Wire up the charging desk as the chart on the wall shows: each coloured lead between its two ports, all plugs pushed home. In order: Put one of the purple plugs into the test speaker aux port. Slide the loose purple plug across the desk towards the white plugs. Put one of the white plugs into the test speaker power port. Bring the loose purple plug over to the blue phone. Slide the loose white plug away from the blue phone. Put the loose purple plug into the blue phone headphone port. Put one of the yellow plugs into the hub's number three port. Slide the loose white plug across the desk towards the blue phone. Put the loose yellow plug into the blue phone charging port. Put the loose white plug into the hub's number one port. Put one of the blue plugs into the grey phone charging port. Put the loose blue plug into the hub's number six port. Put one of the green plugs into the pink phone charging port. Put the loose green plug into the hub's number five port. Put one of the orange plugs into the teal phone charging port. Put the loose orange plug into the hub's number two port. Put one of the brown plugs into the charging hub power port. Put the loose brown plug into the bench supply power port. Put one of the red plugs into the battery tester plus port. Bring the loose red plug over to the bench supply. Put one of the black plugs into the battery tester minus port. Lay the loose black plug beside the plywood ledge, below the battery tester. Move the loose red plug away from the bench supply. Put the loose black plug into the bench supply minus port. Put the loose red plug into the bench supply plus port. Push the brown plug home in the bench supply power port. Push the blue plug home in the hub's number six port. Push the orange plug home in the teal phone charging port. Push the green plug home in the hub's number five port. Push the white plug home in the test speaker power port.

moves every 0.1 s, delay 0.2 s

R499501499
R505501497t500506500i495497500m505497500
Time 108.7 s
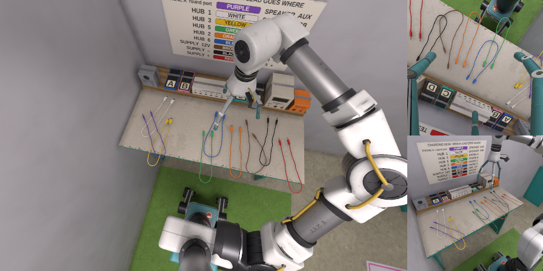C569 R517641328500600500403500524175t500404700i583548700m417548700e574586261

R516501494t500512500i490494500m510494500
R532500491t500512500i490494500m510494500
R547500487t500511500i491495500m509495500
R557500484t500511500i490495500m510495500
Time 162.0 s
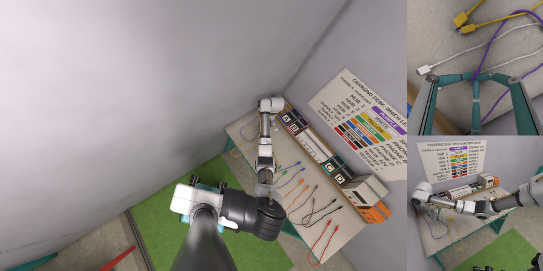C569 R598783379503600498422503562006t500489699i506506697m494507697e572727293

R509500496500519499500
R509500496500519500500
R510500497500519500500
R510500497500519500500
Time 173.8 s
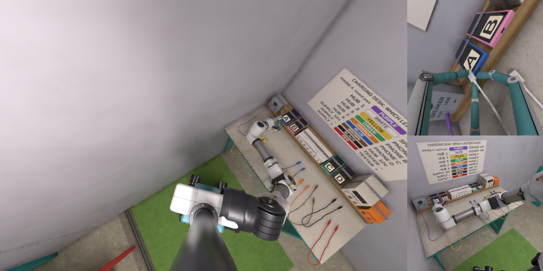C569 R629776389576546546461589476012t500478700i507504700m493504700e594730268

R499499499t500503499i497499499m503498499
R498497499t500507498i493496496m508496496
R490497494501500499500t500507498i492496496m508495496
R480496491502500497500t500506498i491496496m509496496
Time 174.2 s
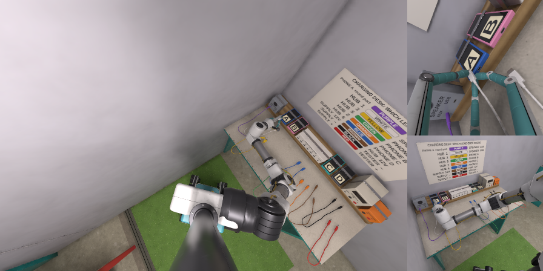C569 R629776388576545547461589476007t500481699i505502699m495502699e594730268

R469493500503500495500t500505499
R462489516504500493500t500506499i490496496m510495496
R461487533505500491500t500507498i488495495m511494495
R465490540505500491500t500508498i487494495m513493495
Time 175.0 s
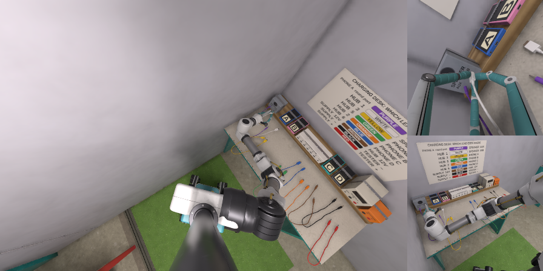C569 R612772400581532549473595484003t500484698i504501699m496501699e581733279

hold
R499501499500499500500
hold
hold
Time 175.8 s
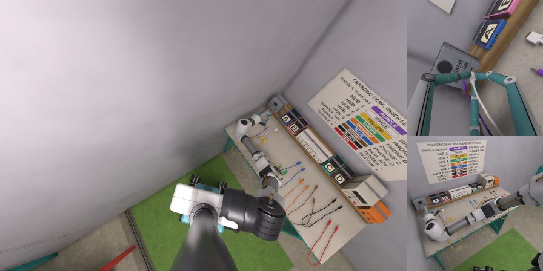C569 R613775401579529555476596484002t500485698i504501699m496501699e582733278

R508504503502493498500t500521492i470484484m530484483
R503502502501496499500t500522492i469484483m531483482
Rt500523491i468483481m532483481
Rt500524491i467482481m533482480
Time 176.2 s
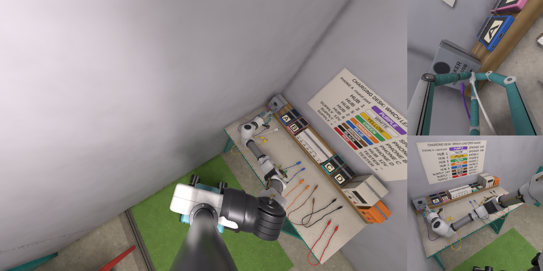C569 R616776403574525563480597485002t500485697i504501699m497501699e586732275

R499500499t500525490i466481480m535481479
Ri465481479m535481478
hold
Rt500525490
R500500500501500500500
R501500501502500499500
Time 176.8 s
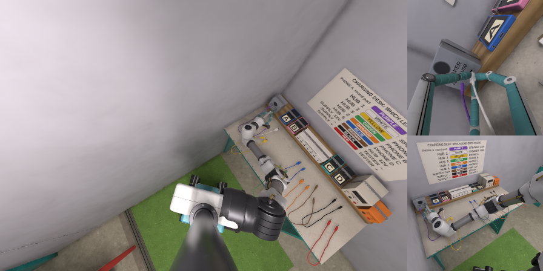C569 R616776403573524563481597485001t500486697i504501698m497501699e587732275

R502500501
R502500501
R502500501
R502501501
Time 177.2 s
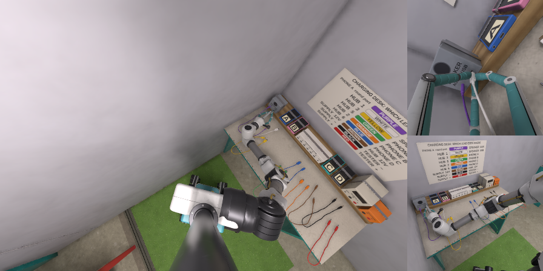C569 R617776403574523564481597487001t500486697i504501698m497501699e587731275

R503500502
R504500502
R505500503
R507500503
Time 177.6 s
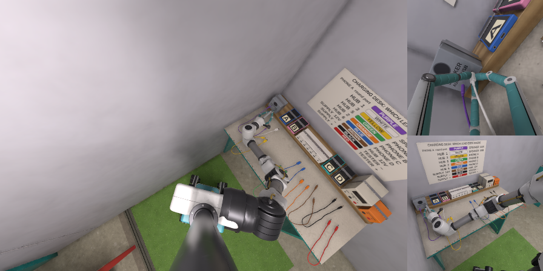C569 R617776404573523564482597487001t500486697i503501698m497501699e587731275

R508500504
R509500504
R510500505
R510500504
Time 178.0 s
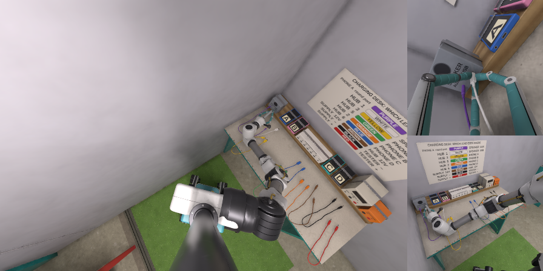C569 R619776405573523564482597487000t500488696i503502699m497502699e588731276

hold
R507501502
hold
hold
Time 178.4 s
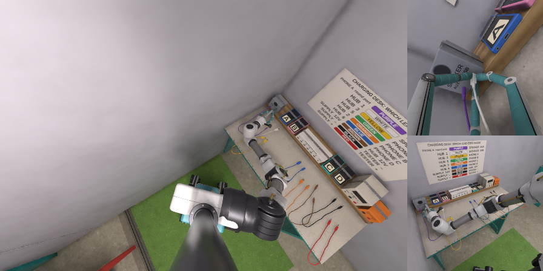C569 R620776406573523564482597487000t500488696i503502698m497502699e588731277

R504501500
R501501499t500516495i476486486m525485485
R498501497t500504501i496497496m505497496
R494501495t500496503i510505500m490505500
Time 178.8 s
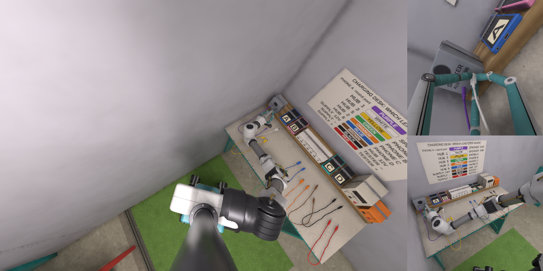C569 R620776405573523564482597487001t500488696i503502699m497502699e588731277

R486500490499501501500t500495503i511506501m489506501
R478498486498502502500t500495503i510505502m489505502
R474491485495505505500m495503501
R474483487492509509500t500499500
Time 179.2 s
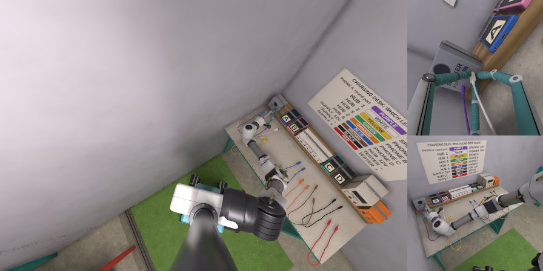C569 R616776402574524563480597486020t500482700i514508699m486508700e587732274

R479475491490512512500t500501499
R482470492489512513500t500503499i499499500m501499500
R482471483490508512500
R480476470492503510500
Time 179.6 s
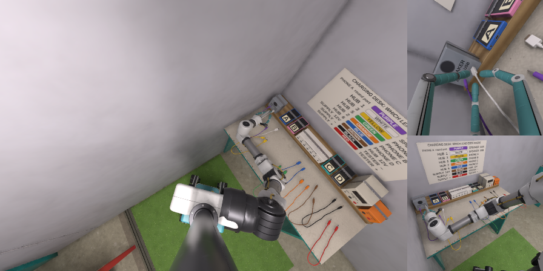C569 R609770398576539552467592479023t500482700i515509700m485509700e583733276

R476483457493499509500
R474488451494498508500
R473492448494497508500e514505468
R471497447494497508500
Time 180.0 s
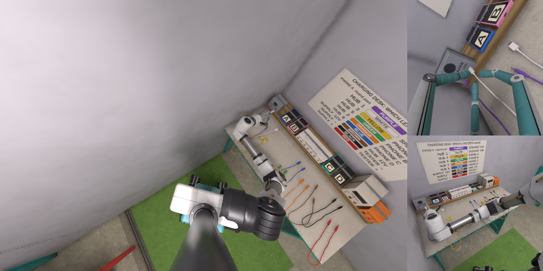C569 R602764386572552547457586472020t500484700i514508700m486508700e586735270

R473501449494497508500
R474506452494498508500
R479508461495498507500
R484508471496499505500
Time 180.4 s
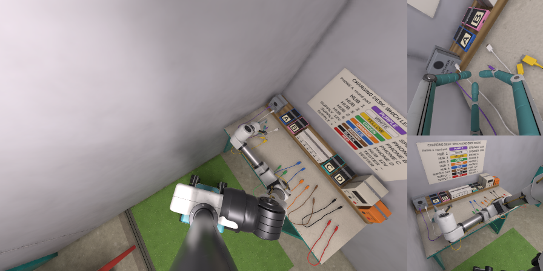C569 R592764369564561546450579464020t500484700i514508700m486508700e589737259

R490506483
hold
hold
hold
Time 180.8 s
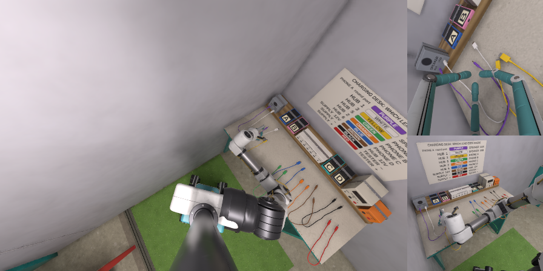C569 R588766362561566545447575461020t500484700i514508700m486508700e590738254

hold
R506506505500499500500
R515512511499499501500
R526520519499499502500
R534525524499498502500
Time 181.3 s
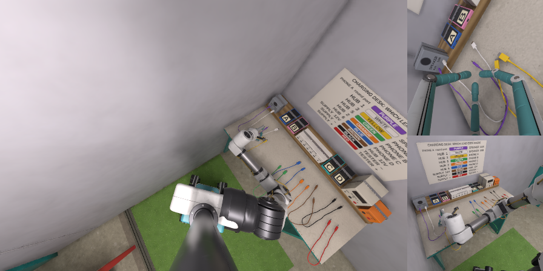C569 R589767363561566545447575461020t500484700i514508700m486508700e590737254

R538529527499498502500
R537532526
R527532519
R516529511
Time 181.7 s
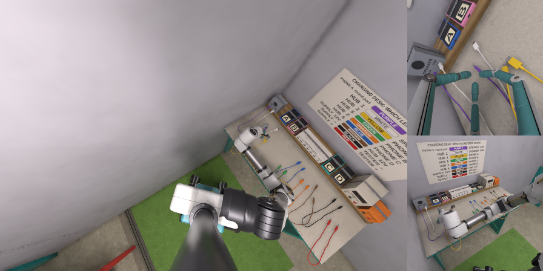C569 R600776371559568544446573459020t500484700i514508700m486508700e593735256

R506522504
R501514501t500503500i497499500m503498500
R499507500t500505500i495498500m505497500
R498505500t500505500i495498500m505498500
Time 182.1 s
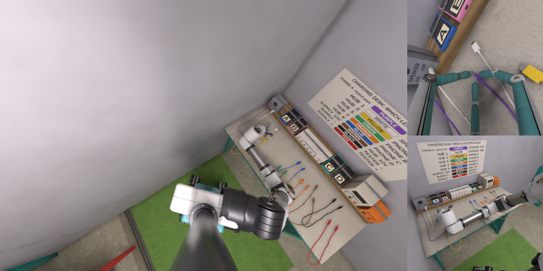C569 R606785375558568544446573458019t500484700i514508700m486508700e593735257

R499504499t500505500i496499500m505499500
Rt500503499i496499499m504499499
Rt500503498i495499498m505499498
hold
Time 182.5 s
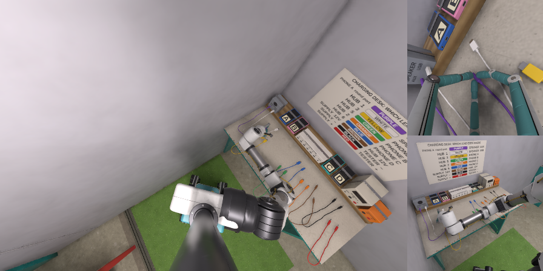C569 R606786375558568545446573459006t500491699i510503699m491503699e593735257

R499497499
R499492499
R499484500
R499480500
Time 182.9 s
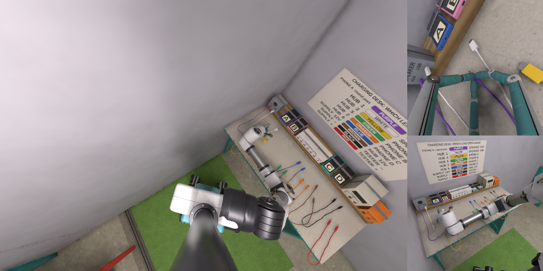C569 R606786375558568545446573458004t500493698i509502698m491502698e593735257

R499483500i496500499
R499491499
hold
hold
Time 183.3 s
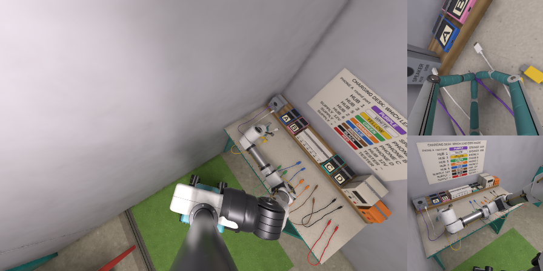C569 R606780375558568545446573458004t500493698i509503698m491503699e594734257

hold
R502497501
R505494503
R508491504500501500500
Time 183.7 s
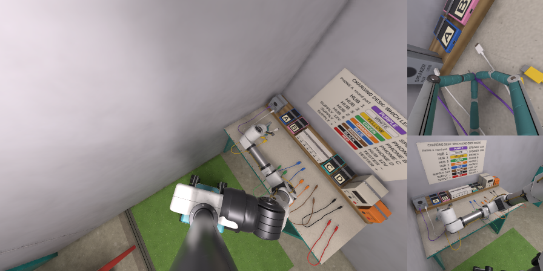C569 R606780375558568545446573458004t500493698i509503698m492503698e594734257

hold
hold
hold
hold
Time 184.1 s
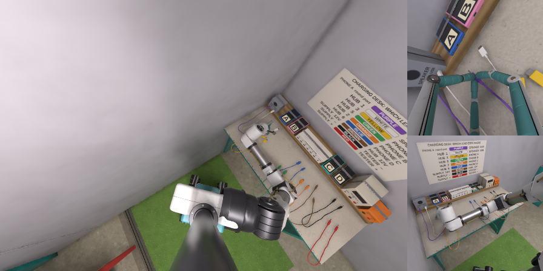C569 R608777376558568544446573459004t500493698i509503698m492503698e595733258

R511489508499502501500
R524479516499504502500t500498502i501501502m499501502
R533475522499505502500t500498501i500501501m500501501
R533481522499505502500t500501500i497499499m503499499
